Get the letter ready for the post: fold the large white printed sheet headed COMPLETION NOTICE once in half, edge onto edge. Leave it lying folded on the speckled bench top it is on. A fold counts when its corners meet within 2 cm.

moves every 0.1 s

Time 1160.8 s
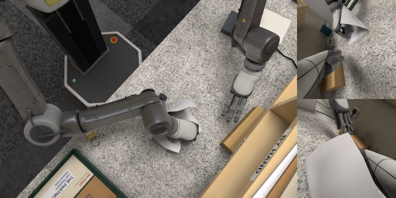C577 R527730277502600499598498479018t514526634i517573635m507547580r489544572e413682276 L578719311531595491549492587040t530396601i529345605m505334610r481344605e561607397

Ri500500501
Rt500501500
Ri500501500
Rt500506499i500496499m500500499r500500499
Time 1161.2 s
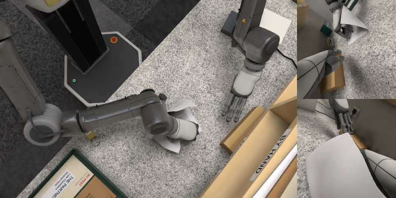C577 R527730277502600499598498479017t515527634i517574635m507547580r489544572e413682276 L578719311531595491549492587040t530396601i529345605m505334610r481344605e561607397

Rt501510498i501491498m500500497r500500497
Rt501512498i501489498m500500496
Rt501509498m500500496r500500497
Rt499495502i499505502m500500503r500500502
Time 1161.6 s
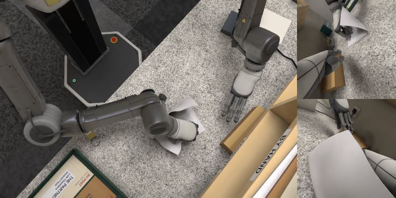C577 R527730277502600499598498479001t517538632i518563633m507547576r489544568e413682276 L578719311531595491549492587040t530396601i529345605m505334610r481344605e561607397

Rr500500503
Rt499497501i499500500m500500503r500500502
Rt500498501i500499500r500500501
Ri500499500
